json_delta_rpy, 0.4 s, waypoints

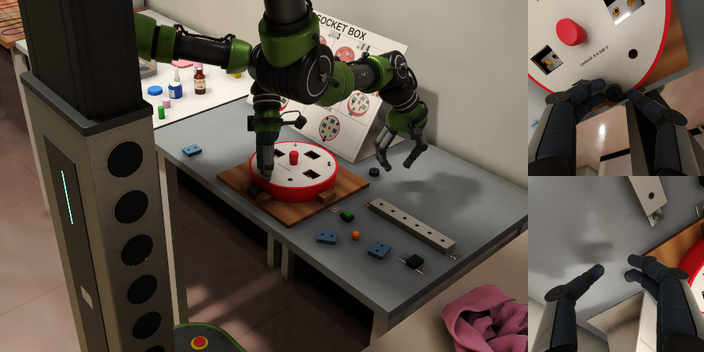R 530 -162 67, -6 3 -100, -87 49 7, 33, tips 0 -25 146, 12 24 146, -12 24 146. L 272 -4 74, 1 3 -100, -58 -82 -3, 30, tips 0 24 145, 12 -23 147, -12 -23 147. Base. Camera -493 -922 836, 53 65 -55, 77 -63 1

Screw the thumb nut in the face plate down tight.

{"right": {"position": {"x": 0.3, "y": 0.3, "z": 0.0}, "rotation": {"roll": 0.1, "pitch": 0.1, "yaw": -0.1}, "thumb": {"thumb_x": 0.0, "thumb_y": -0.5, "thumb_z": -0.1}, "index": {"index_x": 0.0, "index_y": 0.1, "index_z": -0.1}, "middle": {"middle_x": 0.0, "middle_y": 0.1, "middle_z": -0.1}}, "left": {"position": {"x": 0.9, "y": 0.1, "z": 0.5}, "rotation": {"roll": -1.7, "pitch": 0.8, "yaw": 44.8}, "grip": 0.16, "thumb": {"thumb_x": 0.0, "thumb_y": -4.3, "thumb_z": 1.0}, "index": {"index_x": 0.0, "index_y": 5.9, "index_z": 0.0}, "middle": {"middle_x": 0.0, "middle_y": 4.8, "middle_z": 0.0}}, "base": {"forward": -0.3, "left": 0.2, "turn_left": 0.0}}
